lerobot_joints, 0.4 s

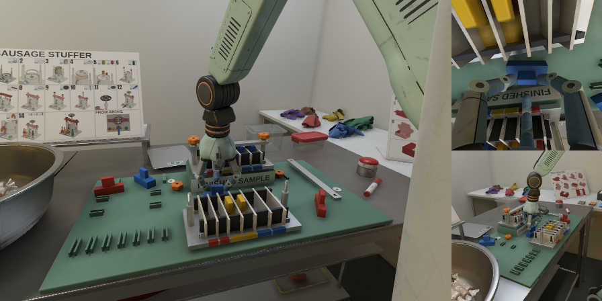R joints -11 22 113 -11 30 -23, 456 74 925, 14 -5 -99, 73 68 7, 40, tips 0 -28 146, 24 14 146, -24 14 146. Torso joints 275. Base. Camera -62 267 1225, 86 -36 -35, -38 -92 2
{"j1.pos": -11.1, "j2.pos": 21.9, "j3.pos": 113.5, "j4.pos": -11.0, "j5.pos": 30.2, "j6.pos": -22.8, "grip.pos": 28, "thumb_x.pos": 0.0, "thumb_y.pos": -28.2, "thumb_z.pos": 146.2, "index_x.pos": 24.2, "index_y.pos": 14.0, "index_z.pos": 146.3, "middle_x.pos": -24.2, "middle_y.pos": 14.2, "middle_z.pos": 146.3, "t1.pos": 275.0, "forward.pos": 0.0, "left.pos": 0.0, "turn_left.pos": 0.0}

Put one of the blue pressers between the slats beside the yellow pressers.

{"j1.pos": -11.1, "j2.pos": 21.8, "j3.pos": 113.5, "j4.pos": -11.1, "j5.pos": 30.2, "j6.pos": -22.7, "grip.pos": 22, "thumb_x.pos": 0.0, "thumb_y.pos": -24.2, "thumb_z.pos": 146.1, "index_x.pos": 20.2, "index_y.pos": 12.0, "index_z.pos": 146.3, "middle_x.pos": -20.2, "middle_y.pos": 12.2, "middle_z.pos": 146.3, "t1.pos": 275.0, "forward.pos": -0.1, "left.pos": -0.2, "turn_left.pos": 0.0}
